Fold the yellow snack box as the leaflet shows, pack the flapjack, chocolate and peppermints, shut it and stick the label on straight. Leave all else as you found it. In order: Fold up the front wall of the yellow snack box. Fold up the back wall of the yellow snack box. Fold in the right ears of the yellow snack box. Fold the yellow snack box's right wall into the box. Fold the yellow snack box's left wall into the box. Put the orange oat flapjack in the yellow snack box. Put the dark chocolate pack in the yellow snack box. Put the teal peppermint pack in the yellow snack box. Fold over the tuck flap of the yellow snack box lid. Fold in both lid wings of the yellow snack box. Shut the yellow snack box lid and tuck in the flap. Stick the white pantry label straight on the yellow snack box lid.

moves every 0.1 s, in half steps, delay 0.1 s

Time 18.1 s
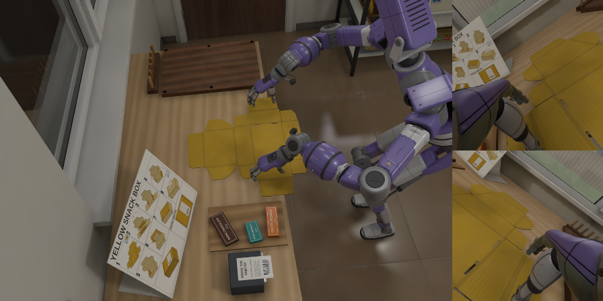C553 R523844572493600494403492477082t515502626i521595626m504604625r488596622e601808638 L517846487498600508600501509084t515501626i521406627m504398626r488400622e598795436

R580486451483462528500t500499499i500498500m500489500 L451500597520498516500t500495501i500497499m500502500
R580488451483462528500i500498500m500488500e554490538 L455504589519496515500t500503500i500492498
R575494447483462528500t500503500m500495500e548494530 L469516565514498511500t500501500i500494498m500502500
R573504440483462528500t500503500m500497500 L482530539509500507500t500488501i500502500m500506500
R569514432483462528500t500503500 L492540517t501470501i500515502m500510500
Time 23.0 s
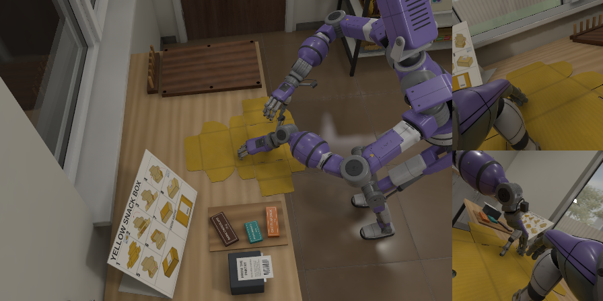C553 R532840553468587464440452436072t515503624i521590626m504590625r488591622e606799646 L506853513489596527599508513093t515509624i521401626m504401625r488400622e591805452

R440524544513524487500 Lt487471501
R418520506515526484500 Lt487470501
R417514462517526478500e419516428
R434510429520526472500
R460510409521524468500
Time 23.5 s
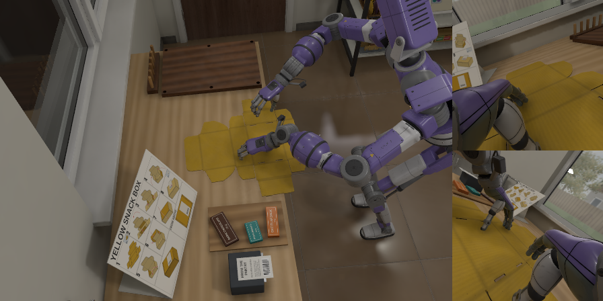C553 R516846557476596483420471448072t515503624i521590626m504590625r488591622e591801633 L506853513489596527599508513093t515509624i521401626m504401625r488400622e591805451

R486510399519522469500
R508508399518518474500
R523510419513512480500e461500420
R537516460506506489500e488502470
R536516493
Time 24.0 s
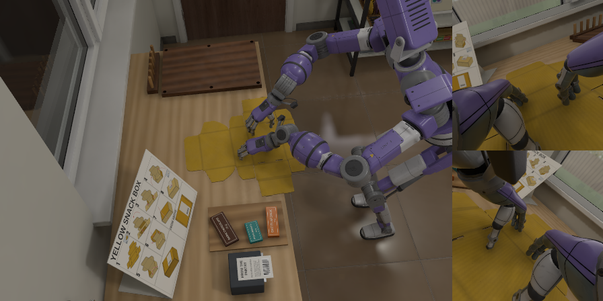C553 R518848535499600499409498460072t515503624i521590626m504590625r488591622e578803611 L506853513489596527599508513093t515509624i521401626m504401625r488400622e591805452

R520512503501500498500
hold
Lt487471501
hold
R491502508500502500500 L494530485
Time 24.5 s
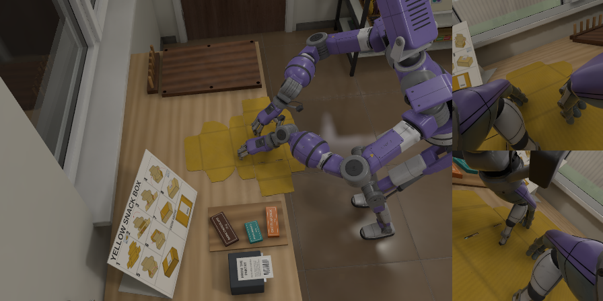C553 R522850536499600500408499460072t515503624i521590626m504590625r488591622e579804613 L506853513489596527599508513093t515509624i521401626m504401625r488400622e591805452

R481498533500508497500 L491520485494496511500
R467496564501512496500 L490508484494494511500
R456492588501516496500 L489498488495494509500e505500494
R452490599501518496500 L490496490497494508500t493482500e501498496
R449490605502518494500 L494502495t498495500e501502498
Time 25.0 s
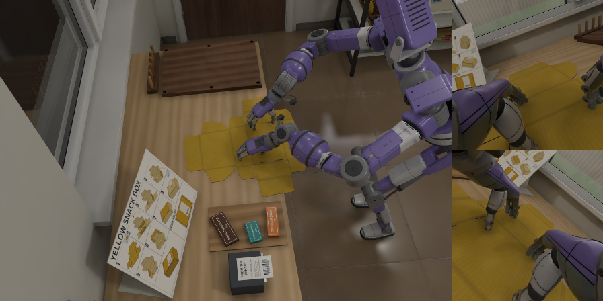C553 R515848550502600500405502469072t515503624i521590626m504590625r488591622e582801621 L504852511486596524598510517069t503485625i521401626m504401625r488400622e591804451

R453490604502518494500 L498510499t509517500
R454494599502518497500 L500518500500500503500t512522500
R459510580502516497500e504488514 L502524501t513524499
R469536549501510498500 Lt512523497
R486550517 Lt510521496
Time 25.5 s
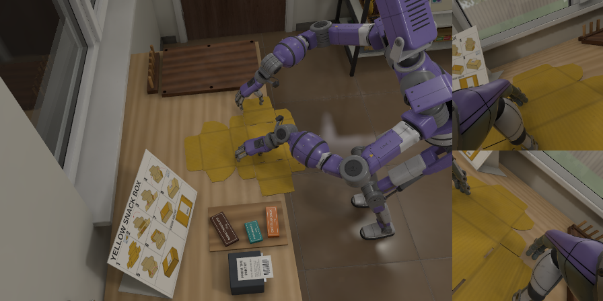C553 R504848575506600501401506484072t515503624i521590626m504590625r488591622e583797625 L503851510484596524598512518080t511495626i521401626m504401625r488400622e591804452

R502542504 Lt508518495
R514524501500502500500 L508520503t505514496
R525514504501504498500
R532514505502506497500 Lt499503499
R533512506501510496500i500498500m500496501 Lt497500500
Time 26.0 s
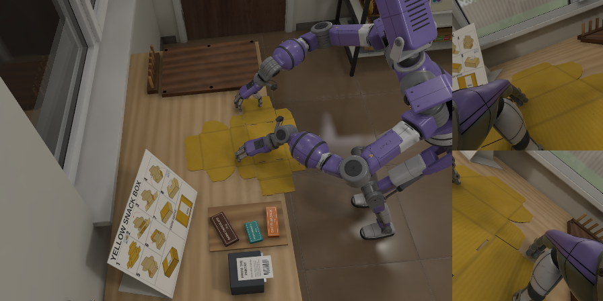C553 R505854577505600501401505487074t515503624i521592626m504594625r488591622e586800628 L504853510485596524598511518096t522515622i521401626m504401625r488400622e591805452

R527512504501510496500m500495501 Lt496498500
R518512504 Lt496495501
R507502501i500497500m500494501 Lt494493502
R502480501i500496500m500493501 L500512500t494491503
R509458495497496500500 Lt493490503
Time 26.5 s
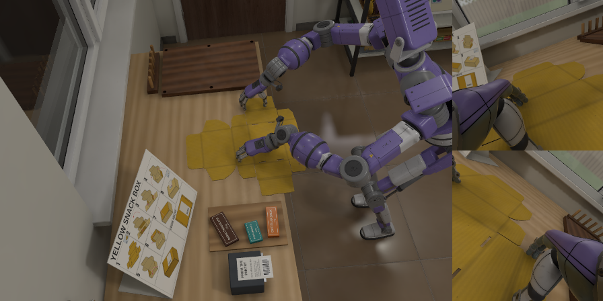C553 R510853577505600501400505492073t515503624i521591625m504591626r488591622e588800630 L504853511485596525598511518096t520515622i521401626m504401625r488400622e591805452

R538446481493490515500i500499500m500497500e524482537 Lt493487503
R565458473492484527500i500501500m500502499e546488555 Lt493486503
R585474468489480533500m500503499 Lt492484503
R594484462487478536500 Lt492483503
R595486461487476536500 Lt492482503
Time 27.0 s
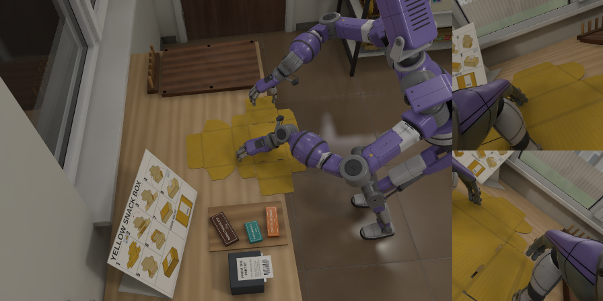C553 R524842571484599494404483479071t515503625i521590625m504589625r488591622e600798643 L504853511485596525598510518096t518513622i521401626m504401625r488400622e591805452

R593490457489476537500 Lt492481503
R590500444487476538500 Lt491480503
R582510429486478537500 Lt491479503
R564520423488480531500e526558483 Lt492478502
R547524428490484525500e516558474 Lt492479502
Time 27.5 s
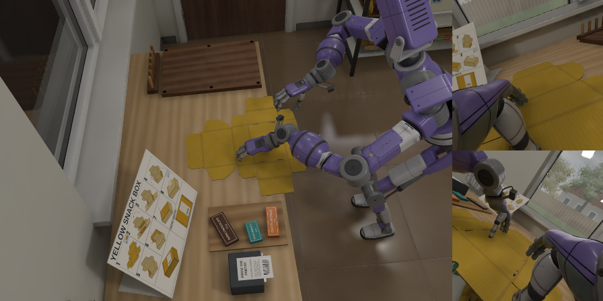C553 R546841556455586477421449465072t515503625i521590625m504590625r488591622e614808646 L504852511486596525598510518093t515508624i521401626m504401625r488400622e591804452

R534522441492486519500 Lt493482501
R524516460496492512500
R511510480498496506500
hold
Lt495484502
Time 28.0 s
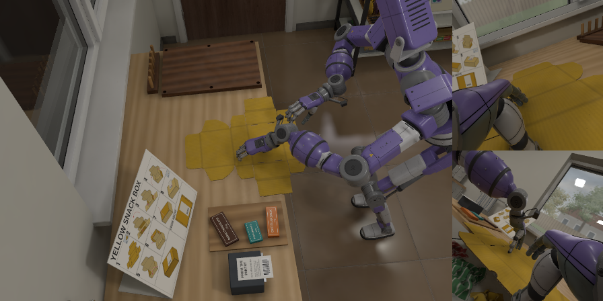C553 R553844544446578469432438461072t515503625i521590625m504590625r488591622e616816641 L504852511486596525598510518089t514504624i521401626m504401625r488400622e591804452

hold
Lt495485502
hold
R496500502
Lt495486501
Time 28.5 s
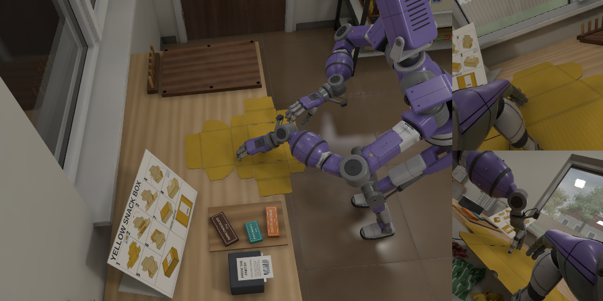C553 R553844544446578469432438461072t515503625i521590625m504590625r488591622e616816642 L504852511486596525598510518088t514504625i521401626m504401625r488400622e591804452

hold
Lt496486501
Lt496487501
R497504500
R495518503500498500500 L499520494
R492536507500496500500 L504520495t496487501
R488548506500496500500 L507522495
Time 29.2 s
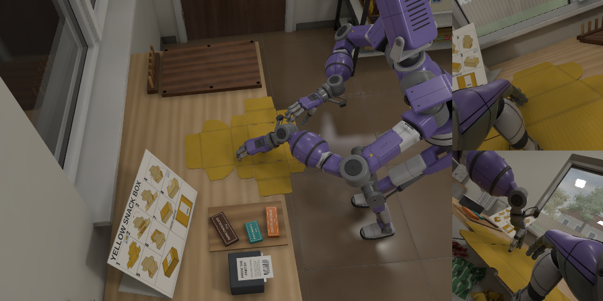C553 R552848545447578468433438460072t515503625i521590625m504590625r488591622e617816642 L505852511485596525598510518087t514503625i521401626m504401625r488400622e591804452

R487552500 L507524495t496489501
R477538497 L505524497t496491501
R463512496 Lt496493501
R458486495500498500500e468486495 Lt496495500
R465468495500496497500 Lt496496500
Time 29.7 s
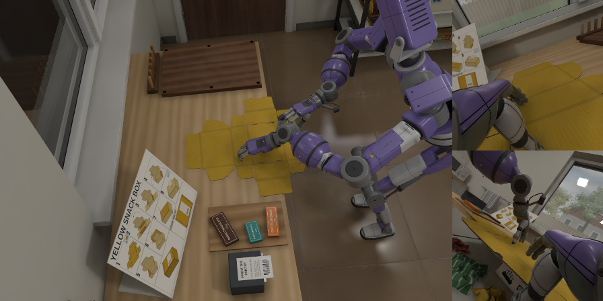C553 R545854545447578467433438459072t515503625i521590625m504590625r488591622e615818639 L506852511485596525598510518084t515500625i521401626m504401625r488400622e591805451

R475454496501488496500 Lt495497500
R482446493502480497500 Lt495498500
R479446491502472497500t500505500 Lt495499500
R473450489504468495500t500507500 Lt495501500
R459456488504468495500t500508501 Lt495502499
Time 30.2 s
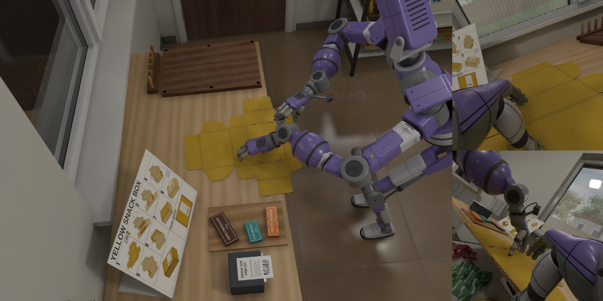C553 R540842543457581460440441445075t516500624i521590625m504590625r488591622e606805643 L505852511485596525598511518084t515500626i521401626m504401625r488400622e591805451

R444462486504470495500t499507501 Lt495503499
R430476488502480497500t499507501 Lt495504499
R419494489501490498500t498508501 Lt495505499
R429512492t497509501 Lt494506498
R445522492t497509500 Lt494507498
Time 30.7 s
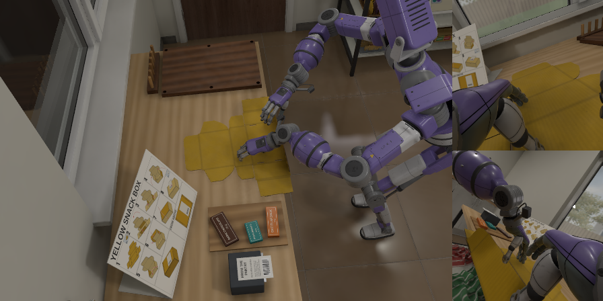C553 R524838540466583455448444436073t517501625i521590625m504590625r488591622e592793637 L505852511485596525598511519085t516501626i521401626m504401625r488400622e591805451

R465518495t496509500 Lt494508498
Rt495508500 Lt494509498
Lt493509497
Rt494506500 Lt493510497
Lt493511496
Rt493505500 Lt493512496
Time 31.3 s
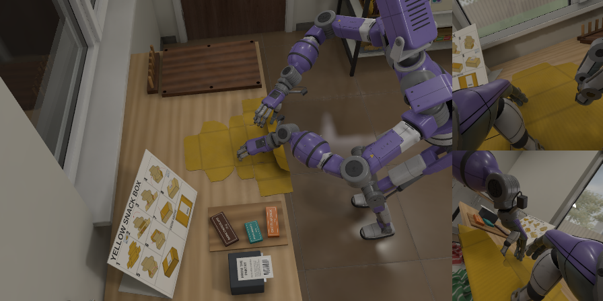C553 R521839539466583455448444436070t517505625i521590625m504590625r488591622e590793635 L505852511484596525598511519086t516501625i521401626m504401625r488400622e591805451

R497504500t493505500 Lt493512496
R514494508500496503500t492505500 Lt493513497
R536482519502494501500t493504499
R550492540505502497500t495501499 Lt492513496
R550512560512514492500t497498499 Lt492512496
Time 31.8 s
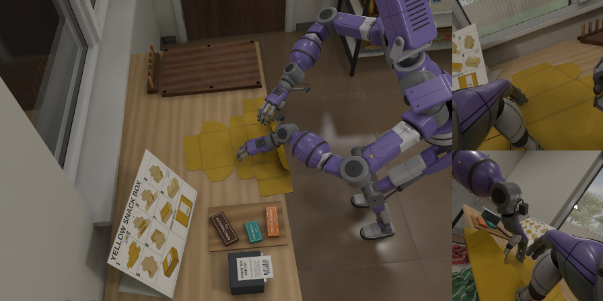C553 R527837544466584457448445435066t511509624i521590625m504590625r488591622e594790641 L505852511485596525598511519091t515507624i521401626m504401625r488400622e591805451

R527528575514520488500t499497500
R501530582513524487500t501497500e530476529 Lt493507497
R464528568513526487500t503497500 Lt493504498
R435524537514526486500t504497500 Lt494503498
R419518492516526480500 Lt494502499
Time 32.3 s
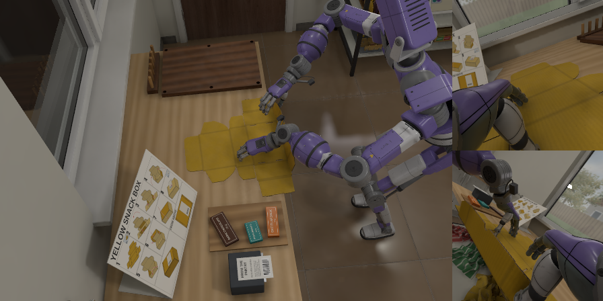C553 R524844561469592474428460443072t514503624i521590625m504590625r488591622e597785645 L505853511485596525598511519096t514512623i521401626m504401625r488400622e591805451

R423512452517526475500t501500501 Lt495499499
R447508422521526471500 Lt495498500
R472508404521524468500t501503501e411470383 Lt495497500
R500508400518520471500e428476384 Lt496495501
R518508404516516474500t502503500 Lt496494501
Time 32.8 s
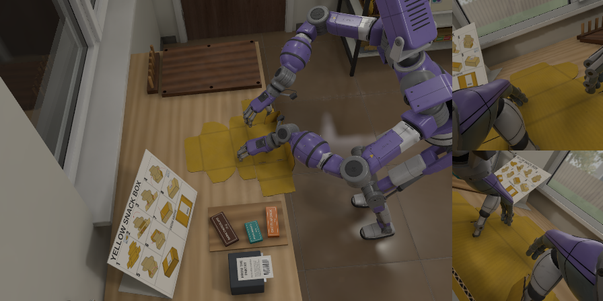C553 R513847543492600495410490457073t514502625i521590625m504590625r488591622e575778619 L505853511485596525598510519096t514512623i521401626m504401625r488400622e591805451

R534512435509510482500 Lt496493501
R546518475 Lt496492502
R533514501501502498500t500499500 Lt496491502
Rt499499500 Lt496490502
Lt497489502
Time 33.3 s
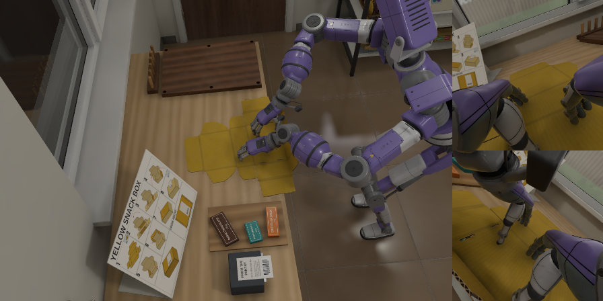C553 R521850536500600500408500461071t516504625i521590625m504590625r488591622e572779612 L506853511486596525598510518095t514511623i521401626m504401625r488400622e591805451

R498502499 Lt497488502
hold
Lt497487502
Lt497486503
R500502500 Lt497485503
Lt498485503
Lt498484502
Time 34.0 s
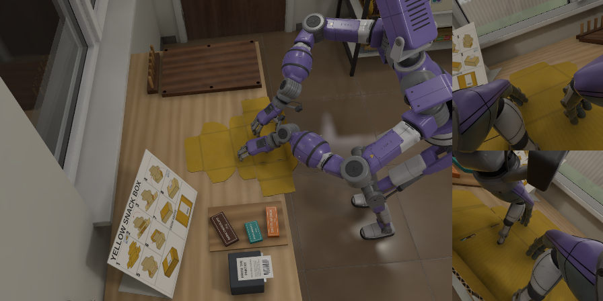C553 R522850535500600500408500461071t515504625i521590625m504590625r488591622e572779612 L506853511486596525598510518094t514510624i521401626m504401625r488400622e591805451

Lt498483502
hold
R498504506499498502500 Lt498482503
R499512524499496504500 L500518497
R500516538498496506500 L502514497t499481503
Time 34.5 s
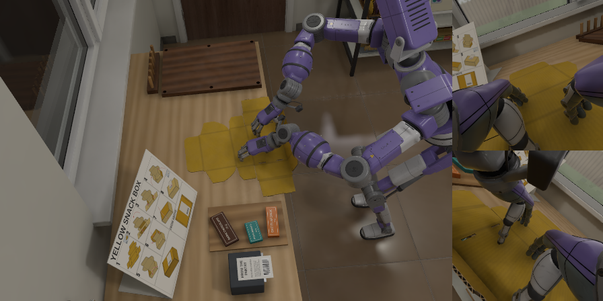C553 R522850536499600499408498460071t515504625i521590625m504590625r488591622e573780614 L506853511486596525598509518093t514509624i521401626m504401625r488400622e591805451

R506516538496498505500e517504536 L502512497t499481502
R512512527498498503500 L500510497
R513508516
R518506509500500500500
R521506506t499494499 Lt498489501
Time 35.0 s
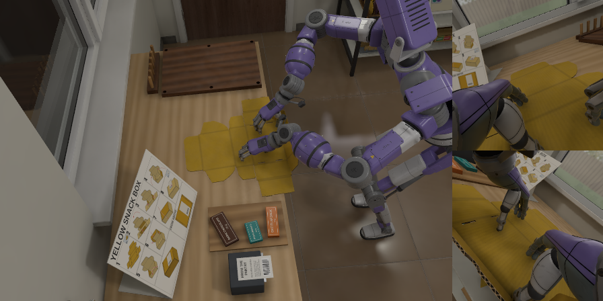C553 R524852544495600497409494459066t516509625i521590625m504590625r488591622e577781622 L507852511485596525598510518086t515502625i521401626m504401625r488400622e592805450

R518506504t499490499
R512506502t499488499 Lt498490501
Rt499487499 Lt497491501
Rt499485499 Lt497492501
Rt499484499
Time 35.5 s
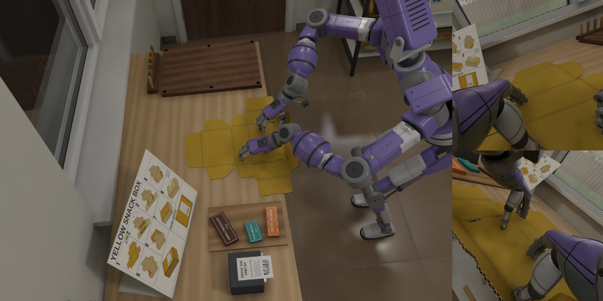C553 R527852544495600497409494459065t516510624i521590625m504590625r488591622e577781623 L507852511485596525598511518087t516502625i521401626m504401625r488400622e592805450

Rt499486499 L500512497t496493501
Rt499487498 Lt496493501
R495504496501502498500 Lt496494501
R481502485501504498500 Lt495494501
R474498472501508496500t500491499 L499502494t495495501
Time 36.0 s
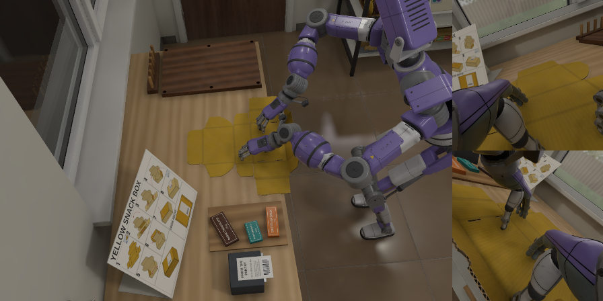C553 R526852544495600498409495460076t514499624i521590625m504590625r488591622e576781621 L507852512485596525598511518087t516503625i521401626m504401625r488400622e592805450

R486498460503512492500t501500500 L499476492t495495500
R500498462503514492500t501508501 L496452479503496500500t495497500
R503498477t501509501 L492440458515490491500t501504499
L489448440526482483500t503507499e509466466
Rt500503501 L484468426534476476500t503507499
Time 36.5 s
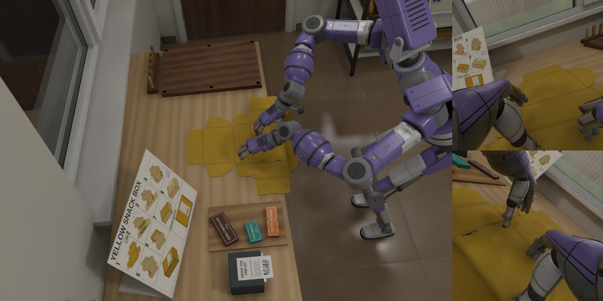C553 R524852536500600499405500468074t515501624i521590625m504590625r488591622e573782613 L506843505487595530597505524085t512500625i521401626m504401625r488400622e593800445

R500504500500500503500 L482482419538474474500
R503514500501500506500 L484488418538474474500
R504516501500500510500e502510501 L485488422538474474500
R504512501499500514500e503510505 L486490425538474474500
R506512502499500517500 L485494435538474474500
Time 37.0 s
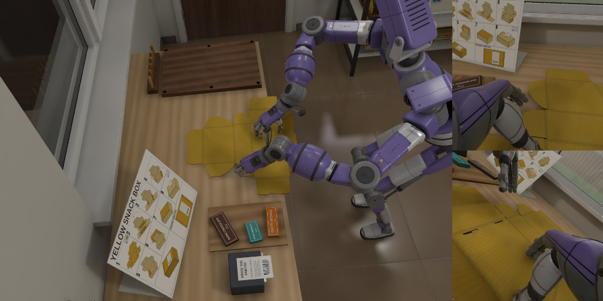C553 R524853536494600499406494468072t515503625i521590625m504590625r488591622e573783613 L502837485498580560586470542090t515506625i521401626m504401625r488400622e595797440

R506514502499500517500t500501500 L488498454538474474500
R505514504499500517500m500501501 L491504475537474473500
R505514504498500519500 L494508495537474473500
R503516502499500520500 L495510506538474474500
R503516502499500520500 L497512510538474474500
